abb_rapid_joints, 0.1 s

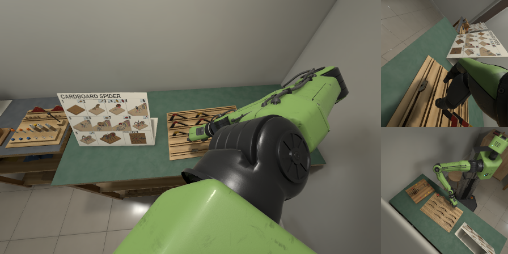R joints -57 73 123 -22 34, 275 -341 102, 13 -23 -96, 79 61 -4, 29, tips 15 16 125, 15 77 125, 6 43 75, -10 40 66. Torso joints 825. Base. Head -52 58. Camera 92 -55 766, 33 -42 -85, -79 -62 0
MoveAbsJ [-56.7,73.3,123.0,-22.2,33.6], vmax, fine, tool0;
g_MoveTo 28.8;
Set_thumb [15.3,16.4,124.7];
Set_index [15.4,77.1,125.3];
Set_middle [6.0,43.3,74.6];
Set_ring [-9.9,40.2,66.2];
Set_torso [825.3];
Set_base [0.0,0.0,0.0];
Set_head [-52.0,58.0];

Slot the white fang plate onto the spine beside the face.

MoveAbsJ [-55.5,66.5,127.3,-28.0,19.5], vmax, fine, tool0;
g_MoveTo 28.6;
Set_thumb [15.4,16.5,124.7];
Set_middle [6.0,43.3,74.7];
Set_ring [-9.9,40.8,65.8];
Set_head [-51.9,58.0];
